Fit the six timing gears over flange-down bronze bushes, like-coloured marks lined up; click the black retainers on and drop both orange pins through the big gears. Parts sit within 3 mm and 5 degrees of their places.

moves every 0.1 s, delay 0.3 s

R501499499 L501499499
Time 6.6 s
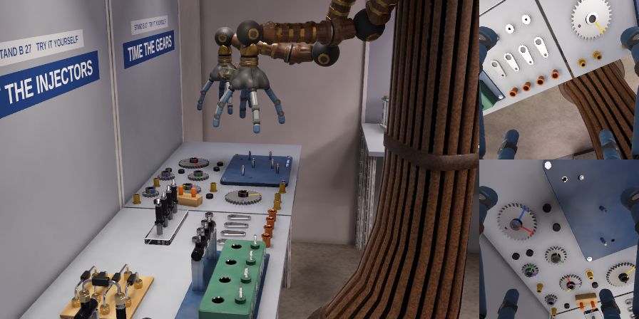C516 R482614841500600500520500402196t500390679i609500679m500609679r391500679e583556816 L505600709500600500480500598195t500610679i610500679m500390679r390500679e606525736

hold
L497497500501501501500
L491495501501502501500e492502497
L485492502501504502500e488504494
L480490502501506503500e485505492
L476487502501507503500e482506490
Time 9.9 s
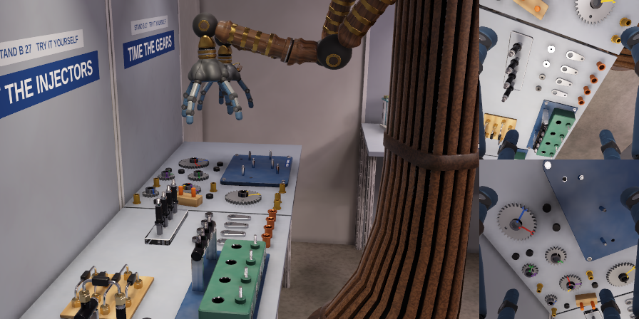C516 R482614841500600500520500402196t500390679i609500679m500609679r391500679e583556816 L474594708505600494556502583195t500610679i610500679m500390679r390500679e572544700

L501499499
L500498499
L498496500501501500500
L495494501502503501500e492498497
L493493501502504502500e491499494
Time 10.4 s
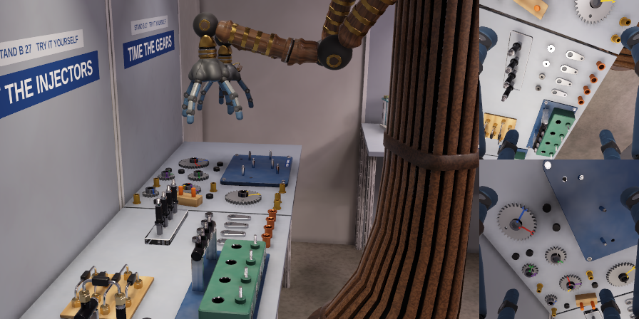C516 R482614841500600500520500402196t500390679i609500679m500609679r391500679e583556816 L474594708505600494556502583195t500610679i610500679m500390679r390500679e573544700

L491492501502505502500e490498493
L488489502502507503500e487497492
L487488502502508503500e486497491
L486488502502508503500e485497489
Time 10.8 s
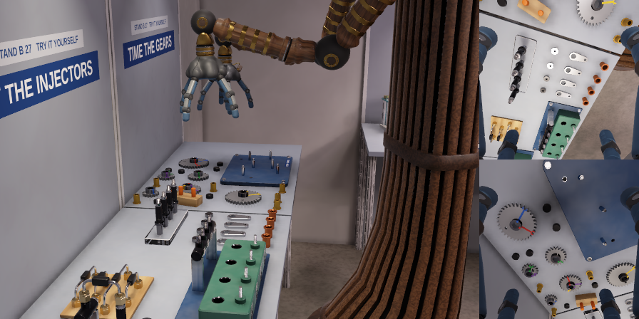C516 R482614841500600500520500402196t500390679i609500679m500609679r391500679e583556816 L471592709503600496560502580195t500610679i610500679m500390679r390500679e571544698

L486488502503509503500e485496487
L487488502503510503500e485497485
L488489501502511503500e485497484
L489491500502512503500e485497483
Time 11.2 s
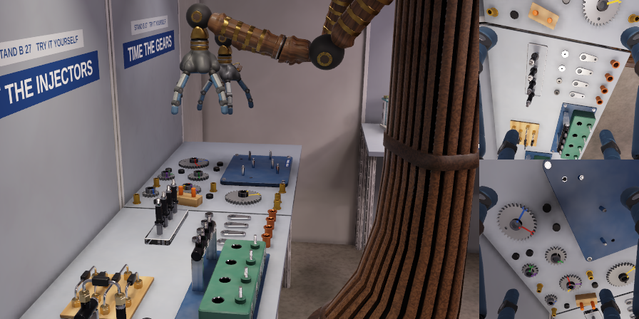C516 R482614841500600500520500402196t500390679i609500679m500609679r391500679e583556817 L464587710499600498569502572195t500610679i610500679m500390679r390500679e566543694

L490492499502512502500e485497482
L492494498501512501500e485498481
L494496497501512501500e486498480
L496499496501511501500e488498480
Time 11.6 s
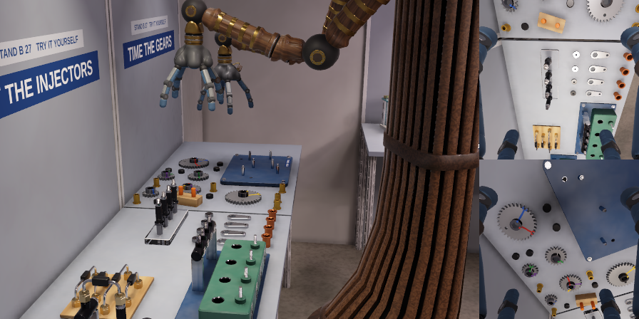C516 R482614841500600500520500402196t500390679i609500679m500609679r391500679e583556816 L458583711495600501581503559195t500610679i610500679m500390679r390500679e560542687

L498501495501511500500e489497481
L500503494501511499500e489497481
L501503494501510499500e490498482
L502505493500509499500e492498483
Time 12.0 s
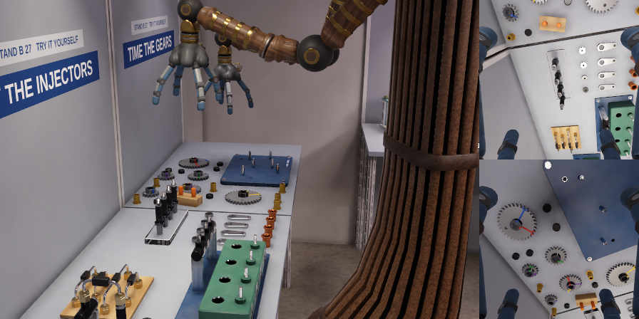C516 R482614841500600500520500402196t500390679i609500679m500609679r391500679e583556816 L455582710494600503590504544195t500610679i610500679m500390679r390500679e555542678

L503506493500508498500e493498485
L504506493500507498500e493498487
L505505494500506498500e495498488
L505504495500505499500e496497490
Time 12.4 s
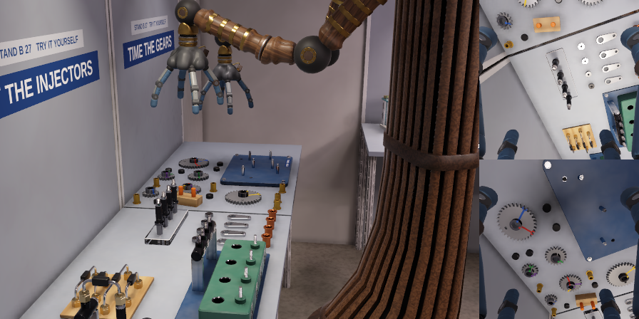C516 R482614841500600500520500402196t500390679i609500679m500609679r391500679e583556816 L455584708497600503596502529195t500610679i610500679m500390679r390500679e552542670

L504504495500504499500e496498493
L503503496e496498496
hold
hold
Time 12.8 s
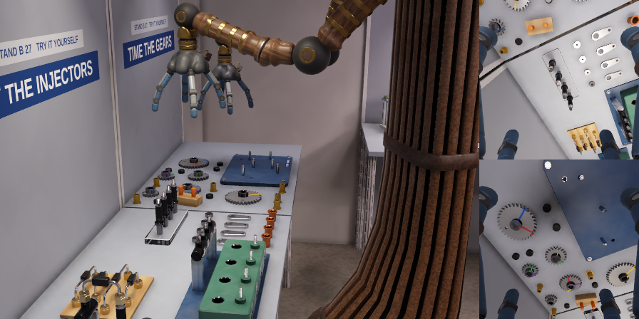C516 R482614841500600500520500402196t500390679i609500679m500609679r391500679e583556816 L456587706499600503598500521195t500610679i610500679m500390679r390500679e550542664

L502499499
L502499499500501500500
L501498499500502500500
L499496499501503501500
L497495500501505502500e493495493
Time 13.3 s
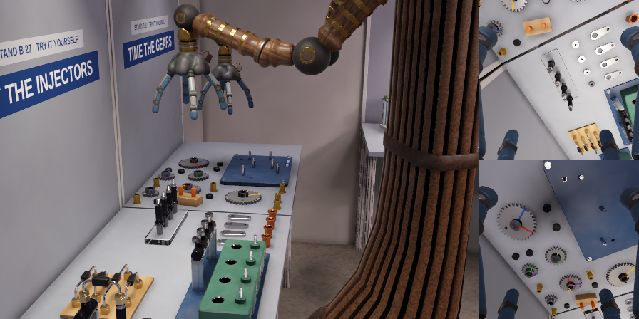C516 R482614841500600500520500402196t500390679i609500679m500609679r391500679e583556816 L457588705500600503598500520195t500610679i610500679m500390679r390500679e550543663

L496495500500508502500e491494489
L496494499500509502500e490493489
L496495499501511502500e491493487
L496495498501512503500e491493485
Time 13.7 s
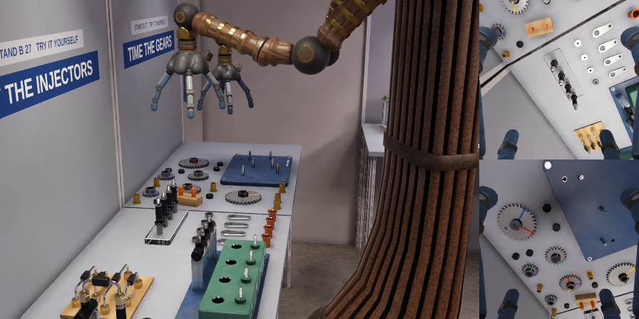C516 R482614841500600500520500402196t500390679i609500679m500609679r391500679e583556816 L455586705498600503599501513195t500610679i610500679m500390679r390500679e549542661

L497497496500513503500e490492483
L499499495499514502500e490492481
L501502493499515501500e490492479
L503504492499515501500e492492478
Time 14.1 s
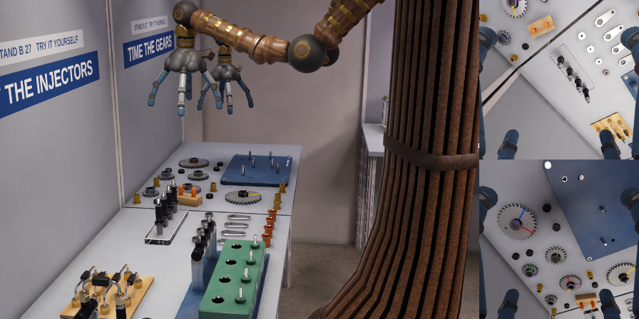C516 R482614841500600500520500402196t500390679i609500679m500609679r391500679e583556816 L453585705495600504600505496195t500610679i610500679m500390679r390500679e546540655

L504506490499514500500e493492478
L507509488499513499500e494492478
L508511487499513498500e495492479
L509512486499512498500e496493480
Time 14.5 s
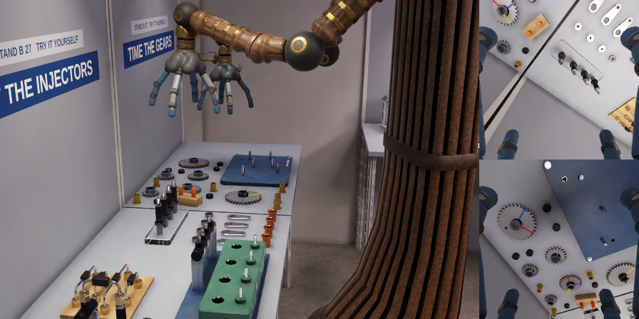C516 R482614841500600500520500402196t500390679i609500679m500609679r391500679e583556817 L453586703494600503596507473195t500610679i610500679m500390679r390500679e543537645

L510512486499510498500e497494482
L509510487499509498500e497494484
L509509488499507498500e497494488
L508508490500505498500e498496491
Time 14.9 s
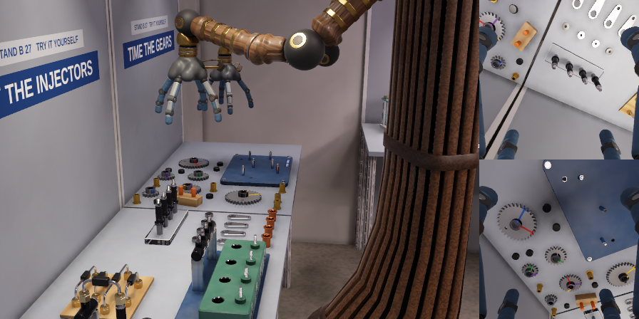C516 R482614841500600500520500402196t500390679i609500679m500609679r391500679e583556816 L456592697497600501589504455195t500610679i610500679m500390679r390500679e542535635

L506506493500504498500e497496495
L504503495e497497498
hold
hold
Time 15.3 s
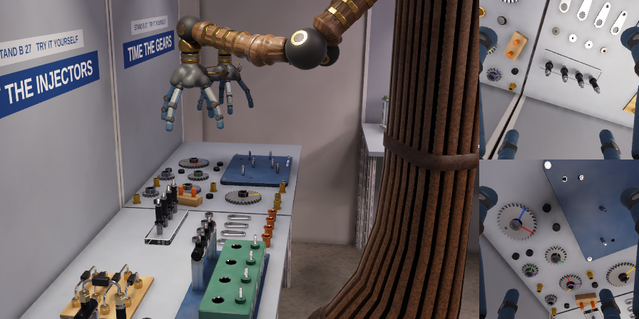C516 R482614841500600500520500402196t500390679i609500679m500609679r391500679e583556817 L459596692499600500584501446195t500610679i610500679m500390679r390500679e542534629

hold
Re499496507
R501498499e501491516
Re503488523
Re503486525
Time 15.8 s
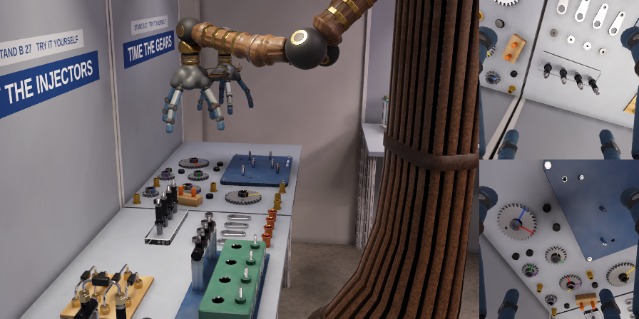C516 R482614841500600500520500402196t500390679i609500679m500609679r391500679e583556817 L459597692500600500584500445195t500610679i610500679m500390679r390500679e542534628

Re502485525
Re501484525
Re501483524
Re500482524 L502499499
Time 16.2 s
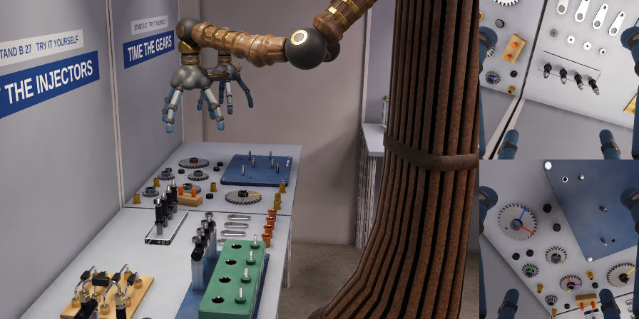C516 R482614841500600500520500402196t500390679i609500679m500609679r391500679e585552825 L459597692500600500584500445195t500610679i610500679m500390679r390500679e542534628

Re499486517
hold
R502499499
hold
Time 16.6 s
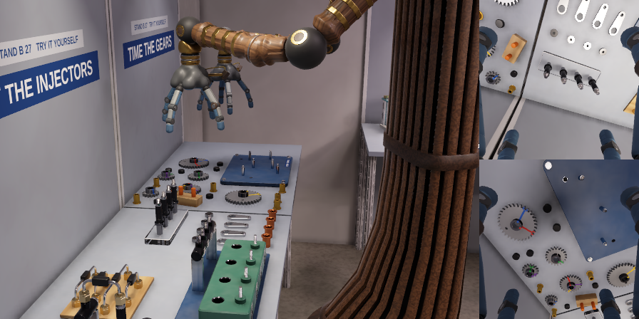C516 R482614841500600500520500402196t500390679i609500679m500609679r391500679e586545835 L459596692500600500584500445195t500610679i610500679m500390679r390500679e542534628

hold
R503497495500502500500t500502500i498500500m500498500r502500500 L507499495t500498500i498500500m500502500r502500500
R505495488500504500500t500508500i492500500m500492500r508500500 L515498490t500492500i492500500m500508500r508500500
R509492478500506500500t500512500i488500500m500488500r512500500 L527498481t500488500i488500500m500512500r512500500
